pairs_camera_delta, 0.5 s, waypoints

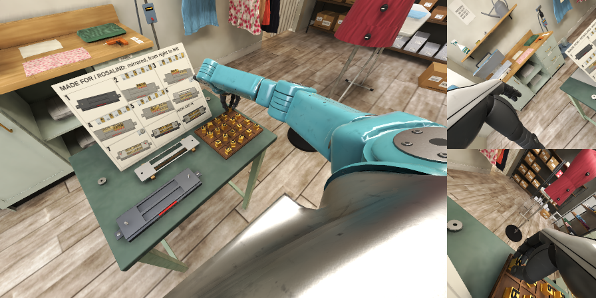R 26 -186 753, 0 62 79, 77 -50 39, 14, tips 15 33 124, 24 62 125, 6 62 125. L -550 14 113, 0 62 79, 61 62 -49, 96, tips 15 12 123, 21 -106 124, 4 -106 125. Base. Head -38 52. Camera 517, 0 -62 -79

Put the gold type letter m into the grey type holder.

R: position x=-14 y=+1 z=-39 rotation rx=-0.3 ry=-12.0 rz=-15.0 grip=-14 thumb thumb_x=+1 thumb_y=+9 thumb_z=-3 index index_x=-1 index_y=-5 index_z=-1 middle middle_x=+0 middle_y=-5 middle_z=-2 | base forward=+0 left=+0 turn_left=+0.0 | head pan=+0.1 tilt=+0.0
